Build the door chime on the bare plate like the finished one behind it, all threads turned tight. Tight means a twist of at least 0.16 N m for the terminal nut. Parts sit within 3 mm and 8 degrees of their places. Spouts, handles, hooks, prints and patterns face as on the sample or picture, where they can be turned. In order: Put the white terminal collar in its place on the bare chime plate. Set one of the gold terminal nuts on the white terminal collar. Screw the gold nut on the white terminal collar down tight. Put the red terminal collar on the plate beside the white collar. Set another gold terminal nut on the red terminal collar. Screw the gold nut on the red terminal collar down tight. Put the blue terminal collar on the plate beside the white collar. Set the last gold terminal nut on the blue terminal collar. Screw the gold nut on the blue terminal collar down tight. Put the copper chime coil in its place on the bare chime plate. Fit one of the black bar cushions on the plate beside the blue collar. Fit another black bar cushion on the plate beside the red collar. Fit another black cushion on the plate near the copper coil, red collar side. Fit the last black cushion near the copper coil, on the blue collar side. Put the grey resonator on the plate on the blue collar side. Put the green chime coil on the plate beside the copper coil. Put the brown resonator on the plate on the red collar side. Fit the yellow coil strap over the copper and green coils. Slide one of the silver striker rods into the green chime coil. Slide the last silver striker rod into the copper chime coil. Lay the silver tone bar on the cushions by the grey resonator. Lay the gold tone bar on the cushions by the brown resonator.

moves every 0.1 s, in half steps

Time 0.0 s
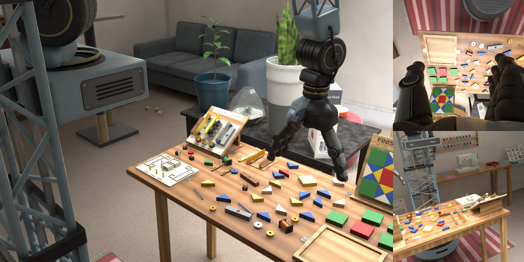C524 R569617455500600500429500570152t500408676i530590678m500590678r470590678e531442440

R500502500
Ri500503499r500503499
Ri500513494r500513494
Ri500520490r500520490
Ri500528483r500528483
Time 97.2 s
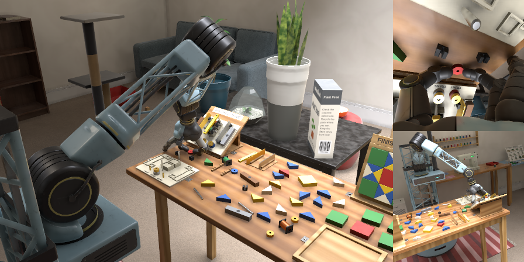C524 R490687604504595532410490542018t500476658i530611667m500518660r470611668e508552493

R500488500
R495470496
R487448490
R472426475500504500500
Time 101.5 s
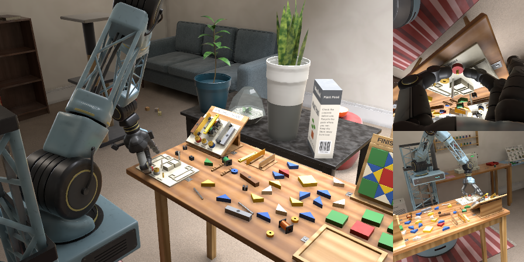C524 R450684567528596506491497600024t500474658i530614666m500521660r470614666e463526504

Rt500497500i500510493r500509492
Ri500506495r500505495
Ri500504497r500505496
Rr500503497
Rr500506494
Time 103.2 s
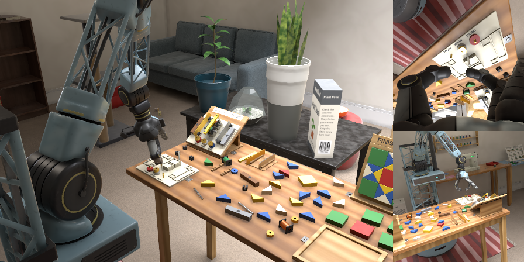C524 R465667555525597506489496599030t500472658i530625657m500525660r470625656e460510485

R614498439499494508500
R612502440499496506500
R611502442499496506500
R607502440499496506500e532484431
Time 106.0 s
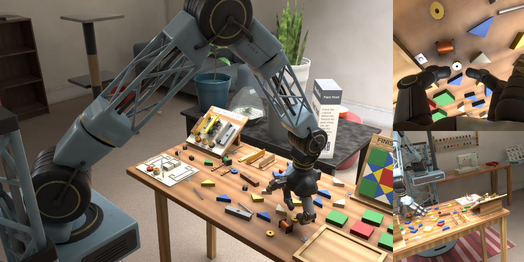C524 R574682485498600507471493596030t500472658i530625657m500525660r470625657e511526445

R497538497
R498532499
R500518500
R500508500
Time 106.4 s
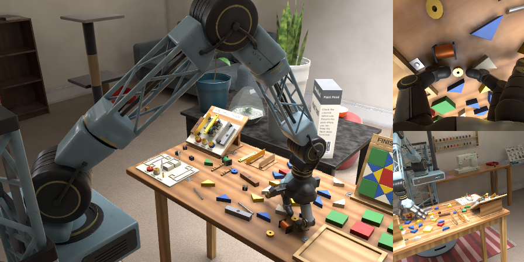C524 R574687485498600507471493596030t500472658i530625657m500525660r470625657e514529445

hold
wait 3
R500504500
Rt500503500m500496500
Rt500505500m500495500
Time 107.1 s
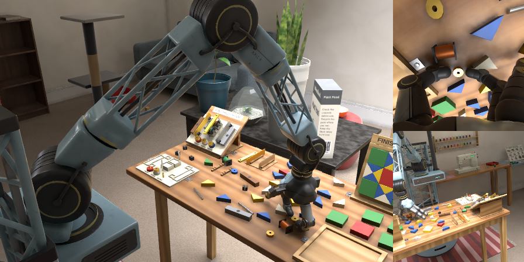C524 R574688485498600507471493596029t500473658i530625657m500525660r470625657e514529446

Rm500495500
Rt500504500m500495500
Rt500503500m500495500
Rt500503500m500495500
Rt500499499m500498499r500499501
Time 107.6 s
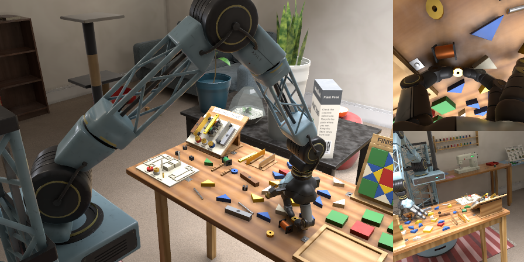C524 R574688485498600507471493596018t500477658i530625657m500519661r470625657e514529446

Rt500500499i500497503m500497498r500494506
R500504500i500494505r500493506
R500504500t500503499i500493506m500496498r500493506
Ri500495504r500494505
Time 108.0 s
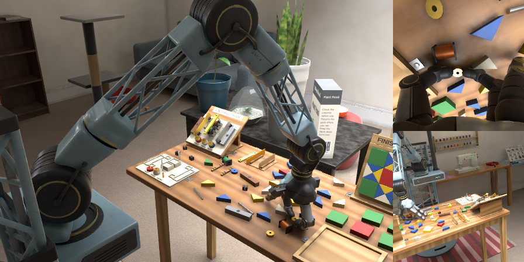C524 R574688485498600507471493596018t500477657i530617663m500518660r470619662e514529446

R500504500r500494504
hold
Ri500501499
Rr500495503
hold
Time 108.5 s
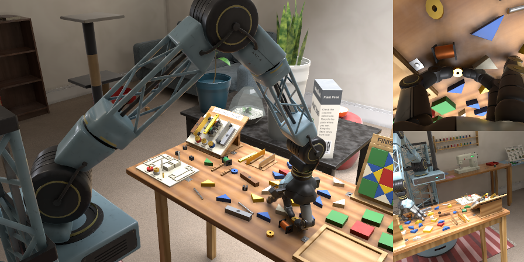C524 R574688485498600507471493596017t500477657i530612668m500518660r470610668e514529446

hold
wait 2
R500500500
R500494500
R499488502e481480505
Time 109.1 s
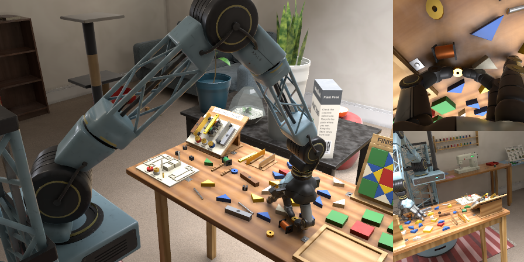C524 R574687485498600507471493596017t500477658i530611668m500518660r470608669e514529445

R490474507
R477464518
R450464535500502500500
R423472551499506502500
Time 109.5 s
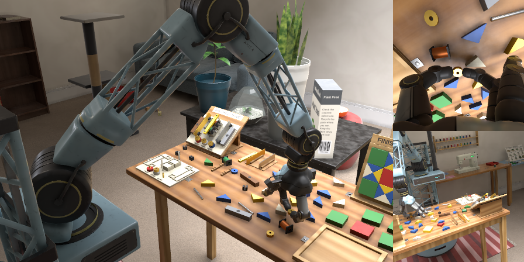C524 R569681488498600507472493596017t500477658i530611668m500518660r470608669e508523448

R402480564499508502500
R396482568500508500500
R393484569500506500500
R395484570499506502500
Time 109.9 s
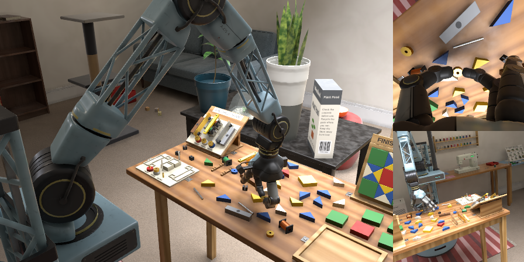C524 R549677501499600507477493597017t500477658i530611668m500518660r470608669e496516456

R395484570499506502500
R396484568499506502500
R396484568500506500500
R396484568502506501500
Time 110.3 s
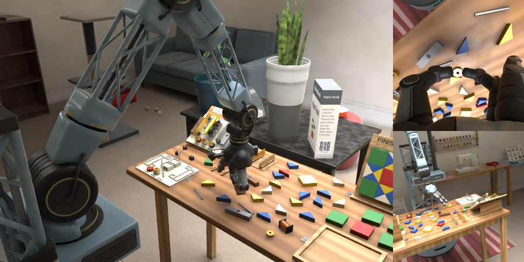C524 R528673515499600506481493598017t500477658i530611668m500518660r470608669e484510464

R395486570501506503500
R396488568499508502500e424474530
R393492569499508502500e422478533
R393494569500506500500e426482529
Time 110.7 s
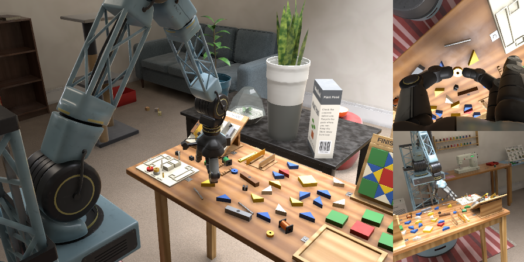C524 R510671526499600506486494599017t500477658i530611668m500518660r470608669e470507472

R395496570502506501500e432484525
R395498570502506501500e434488526
R393500569499506502500e434490526
R394498567499506502500e435492524
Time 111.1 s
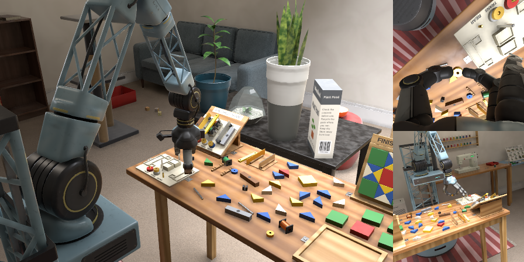C524 R486669542499600507491493599017t500477658i530611668m500518660r470608669e458506480

R396498568501506503500e435494524
R395498570502508501500e436494522
R393500569500508500500e438498523
R396504568500508500500
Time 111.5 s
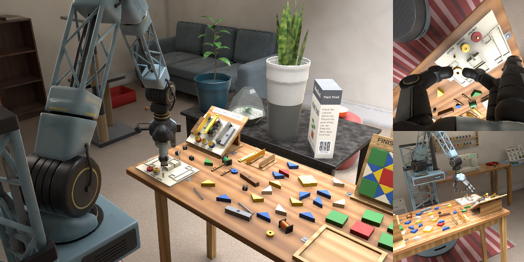C524 R465669556499600506496494600017t500477658i530611668m500518660r470608669e446507488

R410520561502506501500e458512530
R429542547e487520534
R459554528e506524531
R486550511e510518522
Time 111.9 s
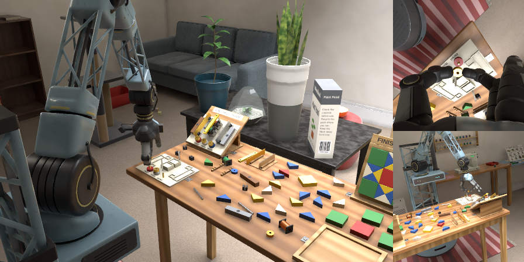C524 R450675566500600507499493600017t500477658i530611668m500518660r470608669e441513497

R499530502e507506505
Re503496493
hold
hold
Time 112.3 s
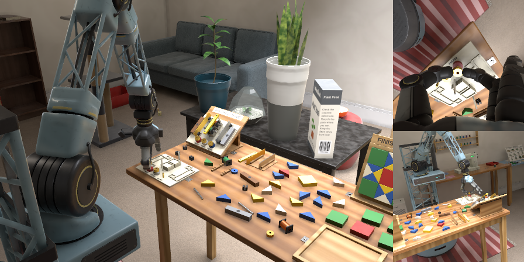C524 R450679566499600507499493600017t500477658i530611668m500518660r470608669e442515499

hold
R502506501498500499500e500494491
R504510502497500497500e502498496
R505514504
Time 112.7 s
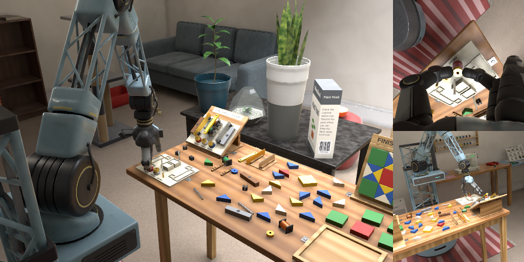C524 R450680566501600506499494600017t500477658i530611668m500518660r470608669e442515500

R502512501
R500514500
R499514497
R500512500
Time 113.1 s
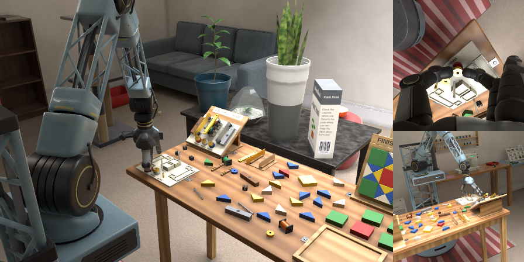C524 R450682566501600506499494600017t500477657i530611668m500518660r470608669e443517502

hold
hold
R500502500500518500500e494490489
R500502500500534500500e494490489
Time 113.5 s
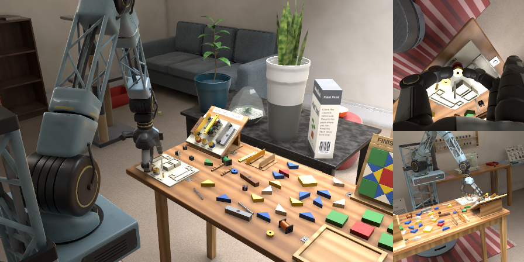C524 R450682566501600506503494600017t500477657i530611668m500518660r470608669e443517502

R500502500500542500500e499490488
R502502501500540500500e503490488
R503502499500542500500e499490488
R501502498500538500500t500501500i500503498m500497499e499490488
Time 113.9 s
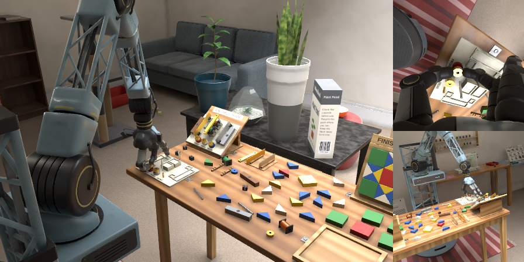C524 R451682566503600505535494594017t500477658i530611668m500518660r470608669e443517502

R500502500500526500500i500501499m500499500
Rt500499500i500501500m500500499
R500500500i500499501m500501500
Rt500499500
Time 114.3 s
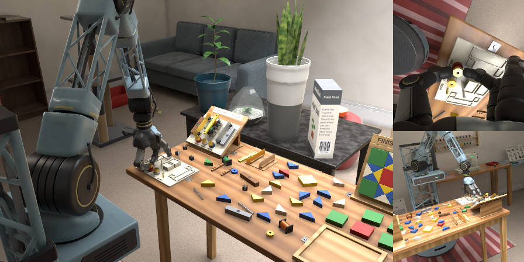C524 R451682567503600505542494591020t500476658i530612668m500519660r470608669e442517502

Rt500498500m500501500
Rm500502500
R500500500497498501500
R503496499494496504500t500500499i500504497m500502500r500505497
R503496499493494506500t500501500i500509493r500510493
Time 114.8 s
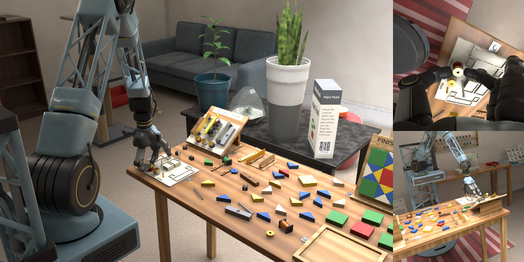C524 R451681566502600503541496591023t500475657i530612668m500521660r470609669e443517502

R504498500493494506500i500509493r500512491
R513502495i500508493r500510492
R522504490i500506495r500507494
R520504494i500504496r500505496
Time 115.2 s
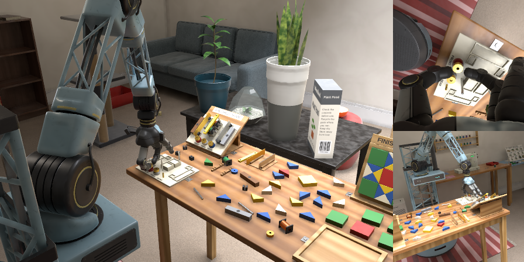C524 R453681565500600500538500592023t500476658i530620661m500522660r470621659e448518502

R509502504i500505496
R491502516i500504496
R479502519
R473502521i500501499
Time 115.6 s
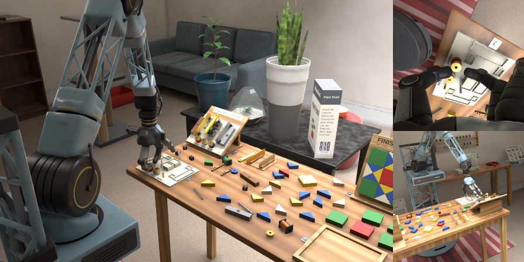C524 R453681567500600500538500592024t500474658i530624657m500522660r470625657e448518502

R474502524
R483502528
R487504525t500504499
R480504491t500506498
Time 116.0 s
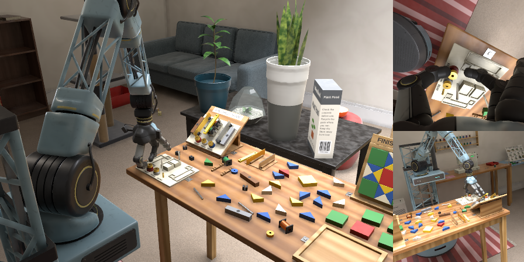C524 R448681571500600500538500592027t500472659i530624657m500522660r470625657e445520504

R473502453t500507498
R487500450t500503499
R512502479500502500500t500499500
R529504499t500499500
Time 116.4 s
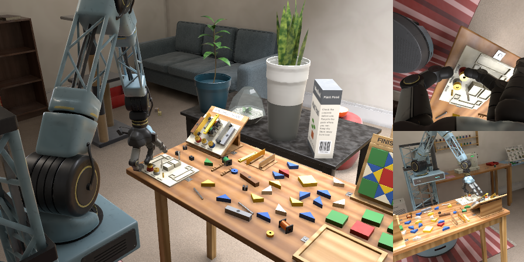C524 R446681565500600501538499592021t500477658i530624657m500522659r470625657e443517502

R534504493t500499500
R535504485
R532504488
R525506502m500495498
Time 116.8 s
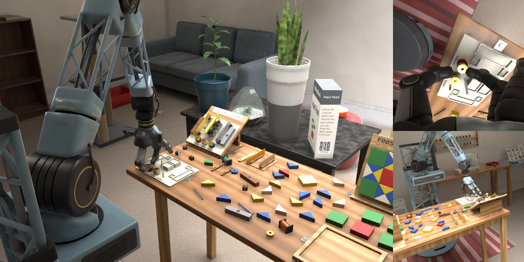C524 R452681563500600500539500592026t500476658i530624657m500525661r470625657e447517501

R520504520m500495498
R501504527m500497499
R482502525m500500501
R473502521m500501501
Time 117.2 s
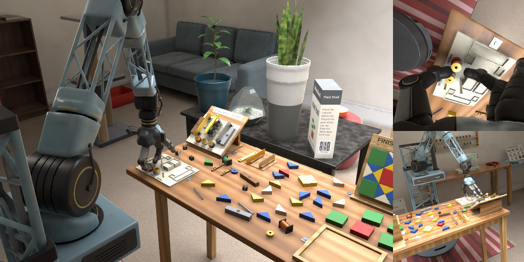C524 R453681567500600500539501592023t500474658i530624657m500521660r470625657e447519503

R476502524
R483504528
R487504525t500504499
R480502491t500506498
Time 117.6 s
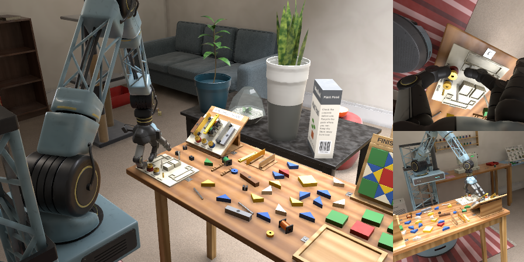C524 R448681571500600499539501592026t500472659i530624657m500522660r470625657e445520505

R473502451t500506498
R487502450t500503499
R512502479t500499500
R529504499
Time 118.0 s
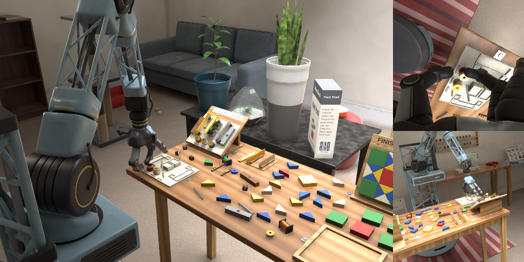C524 R446681565500600500539500592022t500477657i530624657m500522660r470625657e443517502

R534504493498502499500
R532504486
R530504487m500495498
R528504501m500494498
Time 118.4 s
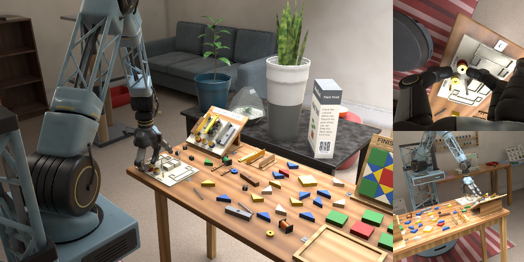C524 R451681563500600500539500592027t500476658i530624657m500526661r470625657e446517501

R521504518m500494498
R502502529
R484502526m500500501
R475502522
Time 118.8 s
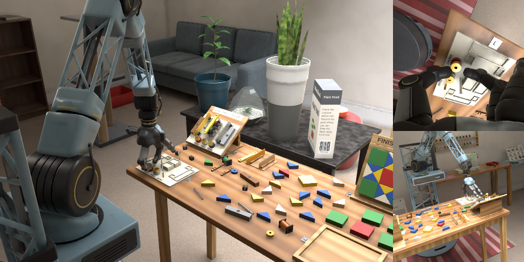C524 R453681567500600499540501592024t500474658i530624657m500521660r470625657e447519503

R475502522t500502500
R482504527t500504500m500501500
R487504525502502501500t500505499
R481504489t500506498
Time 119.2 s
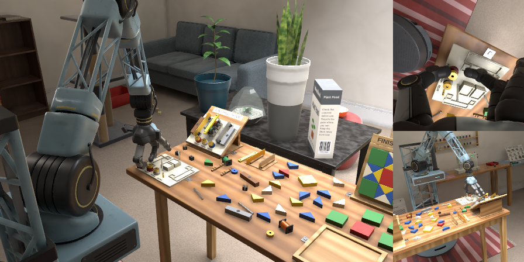C524 R448681571500600499540500592026t500472659i530624657m500522660r470625657e444520505

R473502451t500506498
R487500450t500503499
R513500480t500499500
R529504498
